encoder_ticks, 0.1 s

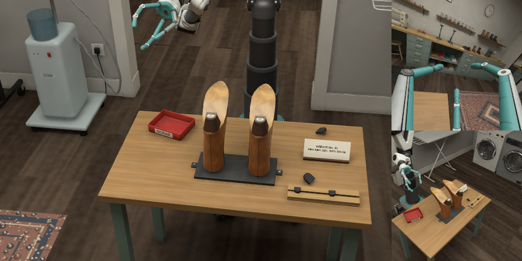R joints -2 18 -5 137 -21 -64 132, 571 -375 457, 93 -32 -20, -35 -93 -15, 82, tips 0 -46 200, 42 24 200, -42 24 200. Torso joints 468. Base. Camera 2132 41 1244, -80 -13 -59, -14 99 -4
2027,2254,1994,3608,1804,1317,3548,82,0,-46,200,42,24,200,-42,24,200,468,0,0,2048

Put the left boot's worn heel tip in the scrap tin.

2024,2332,1979,3539,1904,1459,3496,62,0,-34,200,31,18,200,-31,18,200,467,0,0,2048
